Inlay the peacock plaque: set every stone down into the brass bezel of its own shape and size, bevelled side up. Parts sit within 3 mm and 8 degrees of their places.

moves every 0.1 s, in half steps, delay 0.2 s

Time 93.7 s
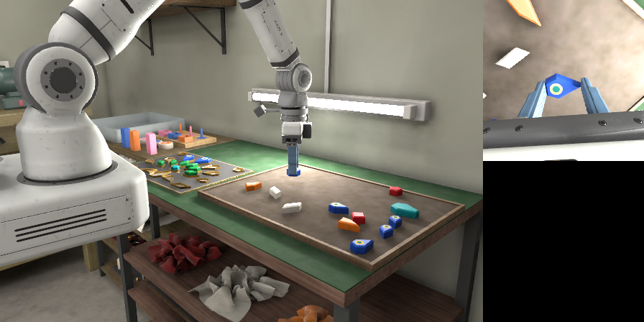C516 R529578495500600499519501598049e483445463

R457496537501458502500
R457498537500458500500
R457500537500458500500
R457500537500458500500
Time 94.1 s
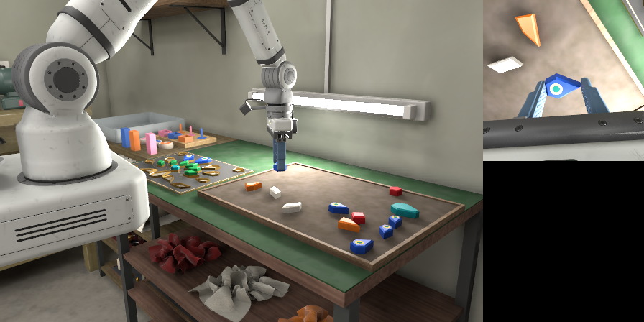C516 R521577502500600500489500599049e478444467

R457500537500458500500
R457498537500458500500
R457500537500458500500
R457500537501458502500
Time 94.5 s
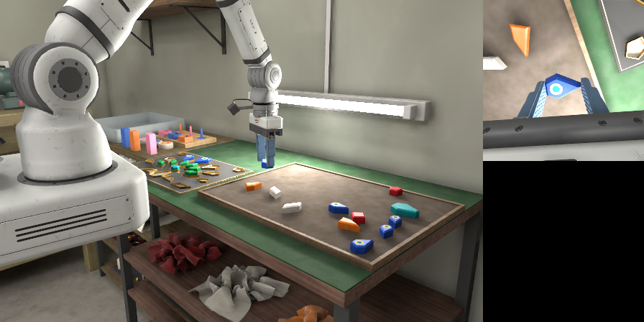C516 R513577510500600500461500592049e473443472

R456500535501458502500
R456498535500460500500
R457498537500460500500
R456498538500458500500
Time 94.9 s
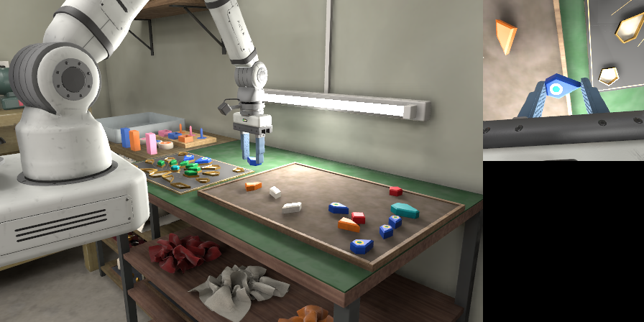C516 R504577517500600500436500577049e469443476

R457500537500458500500
R457500537500458500500
R457500537500458500500
R457500537501458502500
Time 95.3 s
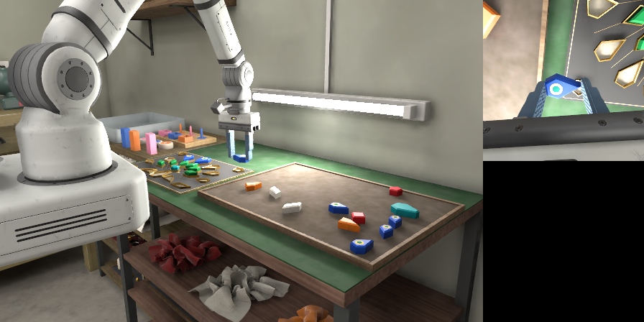C516 R495577524500600500417500555049e463443480

R456500535501458502500
R456500535500458500500
R457502537500458500500
R457506537500458500500
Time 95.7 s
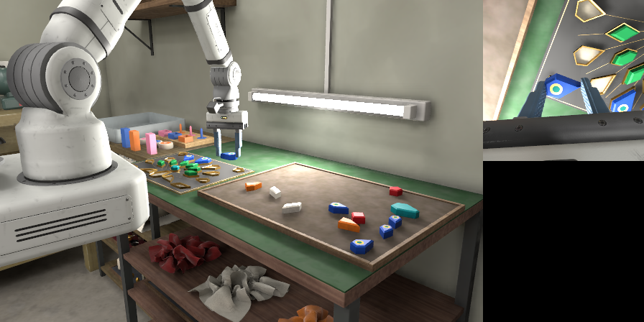C516 R487577532499600500404500529049e459444484

R459508536500458500500
R461512532500460500500
R468514527500460500500
R478516518500462500500
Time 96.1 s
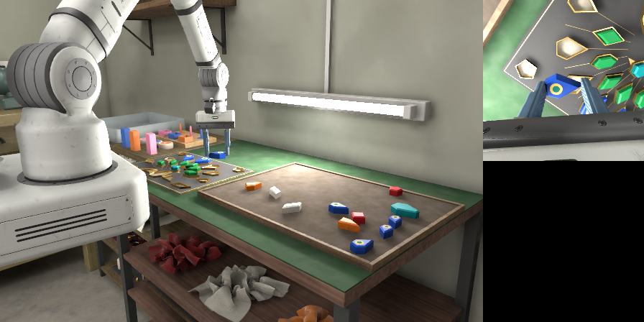C516 R479578539500600500400500500049e454446488

R490516510503470501500
R497512502503482501500
R500506500500492500500
hold
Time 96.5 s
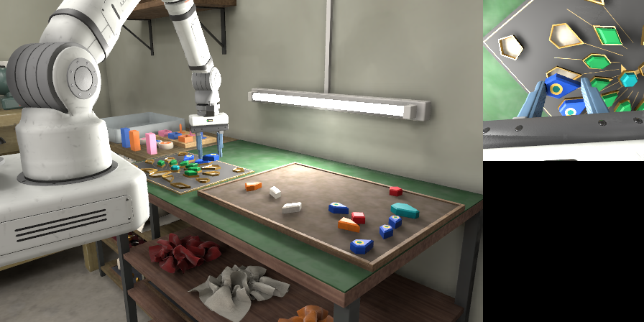C516 R474581543500600500403500474049e452448492

hold
hold
R500508500
R499518498
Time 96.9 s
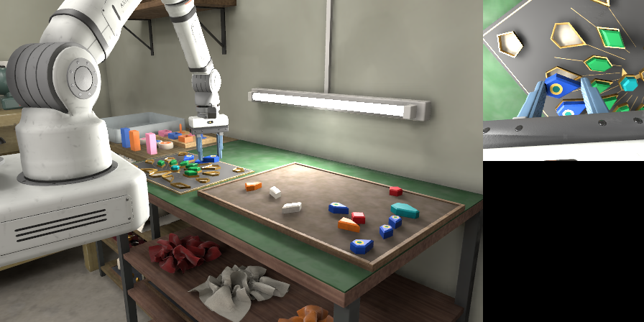C516 R474582543500600500404500471049e452449492

R499524498
R500520500
R500516500
R500514500
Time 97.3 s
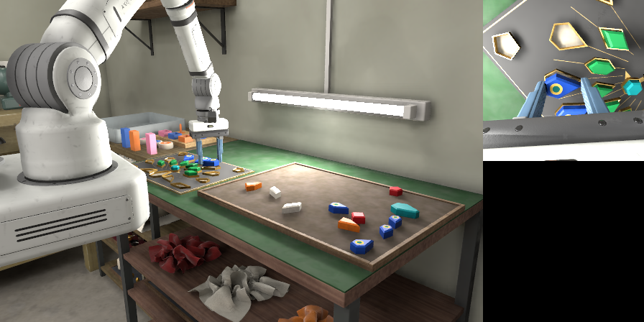C516 R474586543500600500404500471049e452451493

R500510500
hold
R500502500
hold
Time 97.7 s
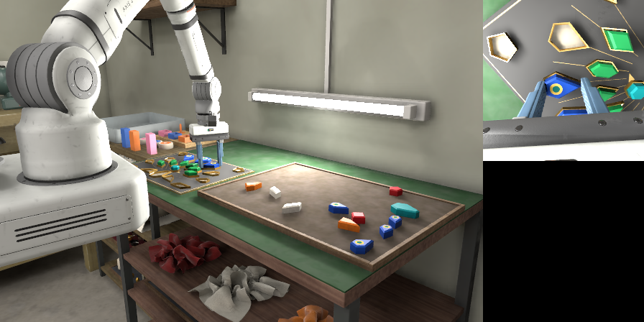C516 R474588543500600500404500471049e453453495

hold
R500502500500500500510
R500502500500500500509
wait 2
R499492498
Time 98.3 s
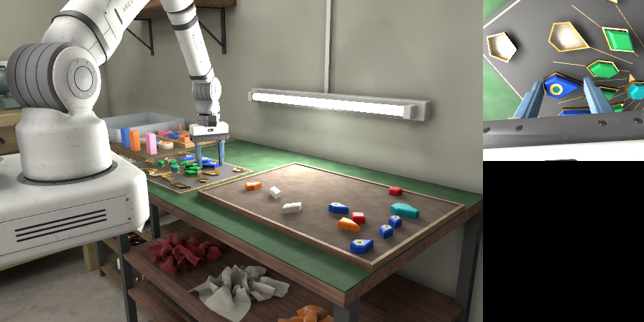C516 R474588543500600500404500471058e453453495

R500480500
R506466491500504500500
R520454476500510500500
R539454451500516500500
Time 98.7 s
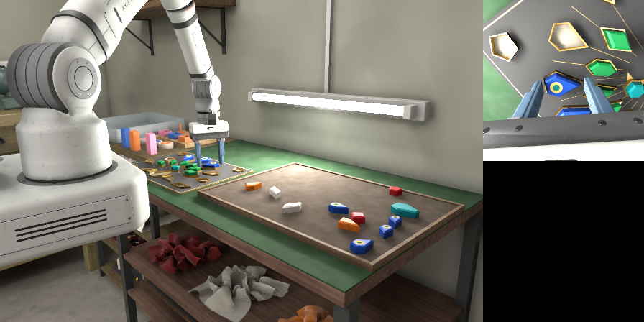C516 R474586543500600500404500471058e453452494

R557462428500520500500
R567476414500524500500
R574490410500526500500
R573498408500526500500
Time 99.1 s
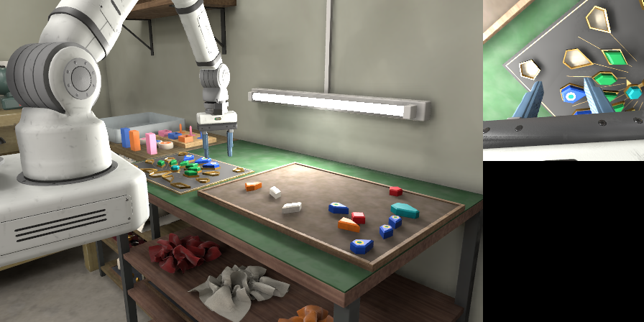C516 R482578532500600500402500482058e455444486

R574500407500524500500
R574500407497524499500
R575500409497526499500
R574500410499526498500
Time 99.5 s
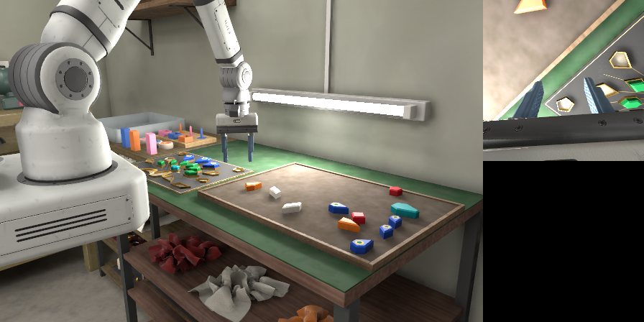C516 R497577514499600501400499500058e464440476

R573500408500526500500
R573498408500524500500
R574500407500524500500
R574500407499524498500
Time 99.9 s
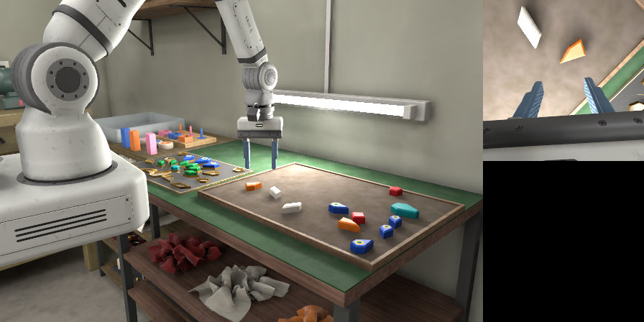C516 R511577496499600500402499518058e473439466

R573500408499526498500
R573498408499526498500
R573500408500526500500
R574500407500526500500
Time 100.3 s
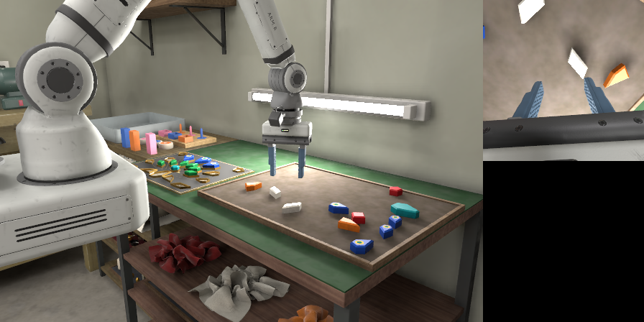C516 R526577478500600501406499535058e482440455

R573502408499526498500
R567504414497524499500
R558508426497524499500
R546510444500522500500
